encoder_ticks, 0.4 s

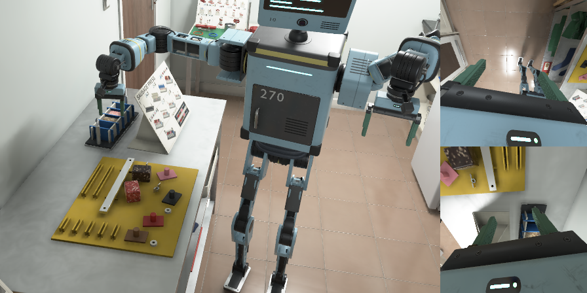R joints 94 101 -91 93 -90 87 -30, 266 -661 230, -2 -1 -100, 37 -93 0, 74. L joints -26 144 38 74 133 -93 19, 479 354 505, 0 0 -100, 0 -100 0, 110. Torso joints 516. Base. Camera 1676 225 1130, -81 -24 -54, -33 94 7
3118,3197,1018,3102,1021,3037,1709,74,1748,3691,2479,2887,3567,992,2259,110,516,0,0,2048

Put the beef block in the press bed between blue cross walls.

3076,3079,1001,3116,1012,2972,1785,74,1750,3691,2480,2887,3567,991,2259,110,516,0,0,2048
